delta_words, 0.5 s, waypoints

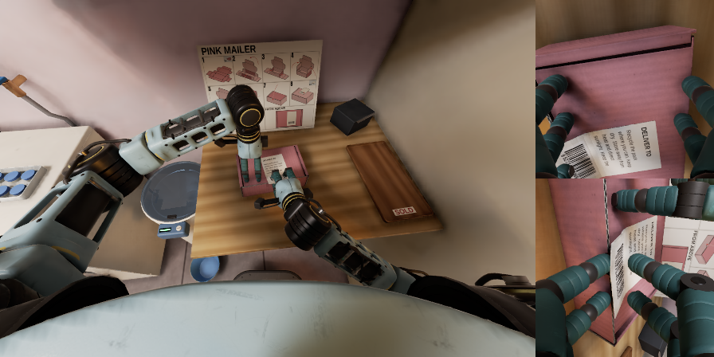R 38 458 284, -17 55 82, -11 -84 54, 11, tips 19 -17 131, 19 10 131, -19 10 131, -19 -21 131. L -49 463 345, -1 100 7, -5 -7 100, 92, tips 18 54 131, 19 -54 131, -19 -54 131, -19 54 131. Base. Head 0 58. Camera 1402, 0 85 53, 100 0 0

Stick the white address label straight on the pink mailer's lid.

R away 1 tipaway 0 close 10t500511496i500484493m500484493r500515495 L left 1 down 7 tipnear 2 open 1t500500501i500499500m500503501r500500500 B500500500
